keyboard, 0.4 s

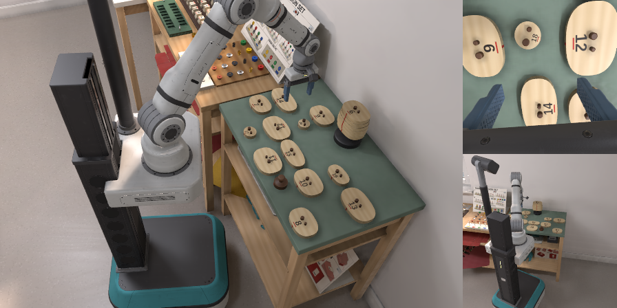R 261 1031 1187, 1 100 0, -92 0 -39, 86. Base. Camera 1156, 1 76 65, 100 -1 0

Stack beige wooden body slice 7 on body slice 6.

> a80 f35 w44 q1
